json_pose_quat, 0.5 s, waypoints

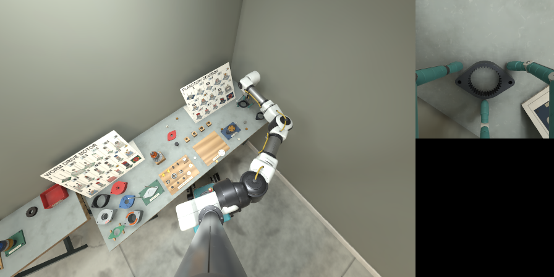R 646 -543 15, 2 -4 -100, 85 53 -1, 85, tips 0 -49 200, 42 24 199, -42 24 200. Base. Camera 86 -29 1013, 34 -11 -93, -33 -94 0
{"arm": {"position": [0.646, -0.543, 0.015], "rotation": [0.018, 0.483, 0.875, -0.015], "gripper": 0.085, "thumb": [0.000, -0.049, 0.200], "index": [0.042, 0.024, 0.199], "middle": [-0.042, 0.024, 0.200]}, "base": [0.000, 0.000, 0.000]}

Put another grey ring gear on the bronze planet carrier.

{"arm": {"position": [0.646, -0.543, 0.014], "gripper": 0.069, "thumb": [0.000, -0.039, 0.199], "index": [0.032, 0.018, 0.198], "middle": [-0.032, 0.018, 0.199]}}
